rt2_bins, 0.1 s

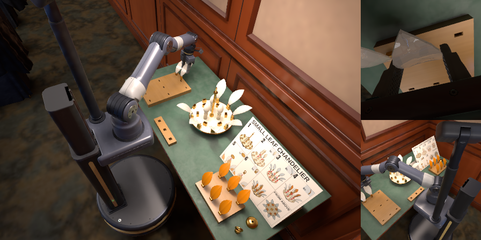R 586 330 96, -14 1 -99, -1 -100 0, 55. Base. Camera -55 -752 1096, 31 55 -78, 88 -48 1

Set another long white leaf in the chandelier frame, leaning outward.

0 128 123 138 128 128 137 185 128 128 128
